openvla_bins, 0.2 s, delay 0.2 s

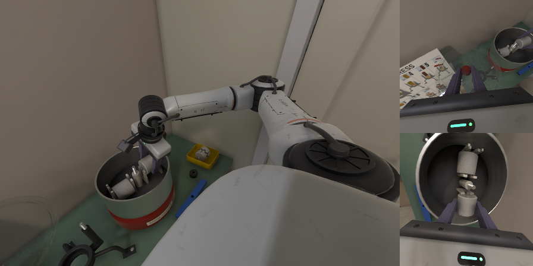R -180 108 582, -26 62 74, -70 -65 29, 55. L -366 176 234, -33 34 88, 83 -33 44, 28. Base. Camera 598, 0 -80 -60

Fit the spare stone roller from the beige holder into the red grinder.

128 132 130 128 128 128 90 128 128 128 128 128 128 0 128 128 128
